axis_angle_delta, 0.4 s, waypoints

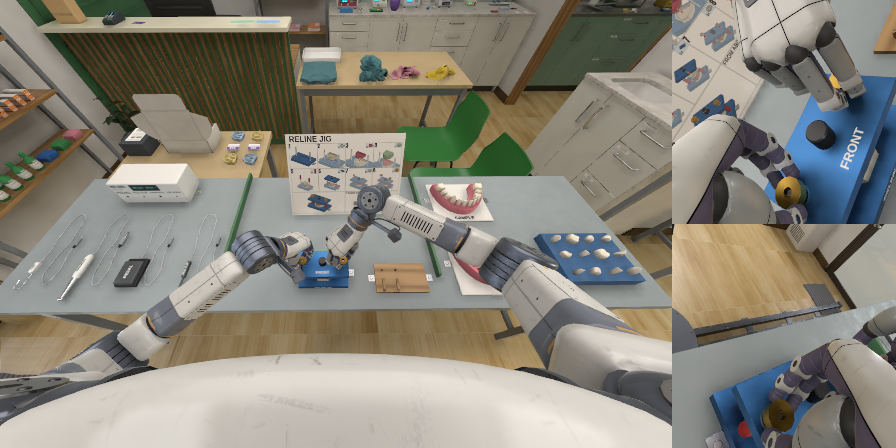R 431 -22 95, 0 -1 -100, -58 81 -1, 20, tips 15 30 124, 24 65 125, 6 64 125, -10 40 62, -21 39 56. L 429 104 96, 0 1 -100, -82 57 0, 19, tips 16 -29 124, 24 -64 125, 6 -63 125, -9 -40 62, -21 -39 56. Base. Head 0 54. Camera 123 0 713, 58 0 -81, 0 -100 0

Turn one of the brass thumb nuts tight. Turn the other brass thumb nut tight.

right position: -0.1 0.0 0.0; rotation: 0.00 -0.01 -1.00 50.9; gripper: 0.5; thumb: 0.1 1.1 -0.3; index: -0.1 -0.9 -0.2; middle: 0.0 -0.6 -0.2; ring: 0.0 0.0 -0.4; little: 0.0 0.1 -0.3
left position: 0.0 0.1 0.0; rotation: -0.01 0.02 -1.00 50.7; gripper: 0.4; thumb: 0.1 -1.4 -0.5; index: -0.2 0.9 -0.3; middle: 0.0 0.8 -0.3; ring: -0.1 0.0 -0.4; little: 0.0 -0.1 -0.3
base: 0.0 0.0 0.0
